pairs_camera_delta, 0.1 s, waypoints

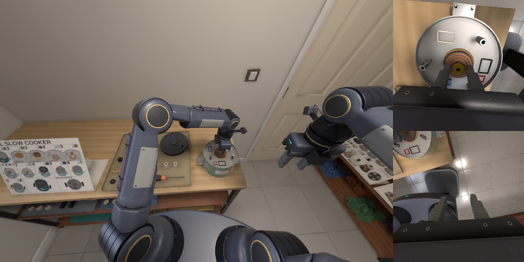R 295 104 408, 0 68 74, 99 8 -7, 48. L 134 102 709, 0 67 74, 4 74 -67, 34. Base. Camera 1593, 0 -68 -74

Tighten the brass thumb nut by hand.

R: position x=+0 y=+0 z=+0 rotation rx=+0.1 ry=+0.1 rz=+0.0 | L: position x=+0 y=+0 z=+0 rotation rx=-0.2 ry=-27.4 rz=-30.5 | base forward=+0 left=-1 turn_left=+0.0
